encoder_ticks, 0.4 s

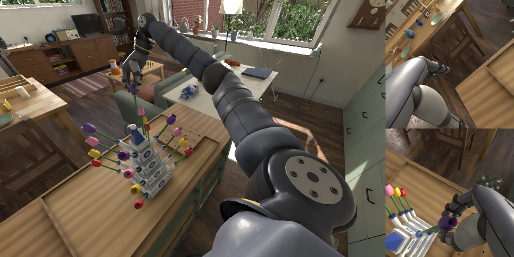R joints 94 37 -67 47 101 -95 8, 637 -276 427, -45 34 -82, 88 32 -35, 19, tips 15 29 124, 24 63 126, 6 62 125, -10 42 56, -22 42 51. L joints 81 58 -47 109 69 -98 41, 534 296 454, 0 0 -100, -100 0 0, 96, tips 15 12 123, 21 -106 124, 4 -106 125, -13 -107 122, -28 -104 102. Torso joints 826. Base. Head -46 43. Camera 108 -59 702, 51 -52 -68, -72 -70 0
3119,2470,1286,2581,3192,962,2137,19,15,29,124,24,63,126,6,62,125,-10,42,56,-22,42,51,2972,2709,1509,3291,2836,928,2513,96,15,12,123,21,-106,124,4,-106,125,-13,-107,122,-28,-104,102,826,0,0,2048,1527,2537

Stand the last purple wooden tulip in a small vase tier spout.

3080,2517,1291,2699,3183,1007,2182,4,18,47,119,22,54,123,6,55,122,-10,42,56,-21,41,52,2971,2709,1509,3290,2836,929,2512,96,15,12,123,21,-106,124,4,-106,125,-13,-107,122,-28,-104,102,826,0,0,2048,1528,2537
